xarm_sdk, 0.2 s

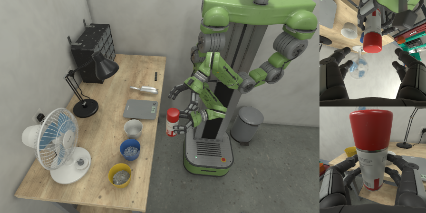R 396 -363 160, 30 -94 -16, -95 -30 0, 58, tips 19 -37 146, 18 37 146, -18 36 146, -18 -37 146. L 375 -341 294, 44 -53 -72, 77 64 0, 104, tips 18 59 146, 18 -60 146, -18 -60 146, -18 60 146. Camera 1029 -374 968, -68 -7 -73, -10 100 0
right.set_servo_cartesian([396.0, -363.1, 159.9, -179.8, -80.8, -72.6])
right.set_gripper_position(393)
right.move_thumb(18.5, -37.3, 146.4)
right.move_index(18.4, 37.0, 146.4)
right.move_middle(-18.4, 36.1, 146.0)
right.move_ring(-18.4, -36.6, 145.9)
left.set_servo_cartesian([375.2, -341.5, 293.8, -180.0, 43.6, 129.9])
left.set_gripper_position(698)
left.move_thumb(18.4, 59.5, 146.4)
left.move_index(18.4, -60.1, 146.4)
left.move_middle(-18.4, -60.1, 146.4)
left.move_ring(-18.4, 60.1, 146.4)

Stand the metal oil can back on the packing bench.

right.set_servo_cartesian([396.1, -363.1, 160.4, -179.9, -80.9, -72.6])
right.set_gripper_position(293)
right.move_thumb(18.5, 6.1, 128.2)
right.move_index(18.4, -23.6, 112.1)
right.move_middle(-18.4, -24.0, 111.4)
right.move_ring(-18.4, 22.5, 113.1)
left.set_servo_cartesian([373.5, -340.3, 294.9, -180.0, 43.6, 129.9])
left.set_gripper_position(705)
left.move_thumb(18.4, 60.3, 146.9)
left.move_index(18.4, -60.4, 146.3)
left.move_middle(-18.4, -60.4, 146.3)
left.move_ring(-18.4, 60.4, 146.3)
